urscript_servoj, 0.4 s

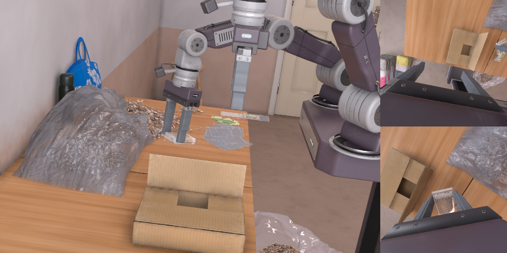R joints -28 59 47 2 67 -16, 538 79 186, 9 8 -99, 68 -73 0, 57. L joints 33 24 60 0 97 -33, 389 402 414, 0 0 -100, 0 -100 0, 110. Torso joints 598. Camera 427 1375 685, 5 -94 -34, -99 -9 10
servoj([-0.4925, 1.0314, 0.8164, 0.0333, 1.1691, -0.2708]) # right
rq_move(122) # right
servoj([0.5755, 0.4110, 1.0435, -0.0010, 1.6877, -0.5756]) # left
rq_move(0) # left
set_torso([0.598])

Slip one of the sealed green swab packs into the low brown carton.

servoj([-0.7320, 1.0283, 0.6900, -0.1284, 1.1424, 0.3097]) # right
rq_move(128) # right
